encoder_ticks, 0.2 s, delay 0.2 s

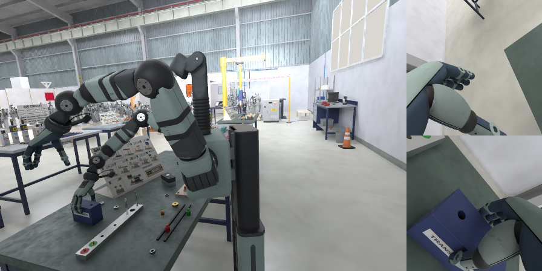R joints 122 4 13 79 -22 -24 -51, 581 -48 63, 0 0 -100, 41 91 0, 51, tips 13 9 105, 18 72 106, 3 72 106, -10 72 102. L joints 167 20 30 99 42 -30 -18, 522 194 340, 0 0 -100, -100 0 0, 81, tips 13 10 103, 18 -89 104, 3 -89 105, -11 -90 102. Torso joints 720. Base. Camera 67 818 518, -2 -98 -19, -100 3 -6
3431,2090,2194,2952,1799,1780,1462,51,13,9,105,18,72,106,3,72,106,-10,72,102,3943,2280,2389,3176,2524,1708,1842,81,13,10,103,18,-89,104,3,-89,105,-11,-90,102,720,0,0,2048

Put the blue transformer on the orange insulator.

3438,2089,2194,2961,1800,1783,1463,33,16,51,90,17,45,100,3,55,101,-11,65,101,3944,2281,2390,3178,2524,1708,1842,81,13,10,103,18,-89,104,3,-89,105,-11,-90,102,720,0,0,2048
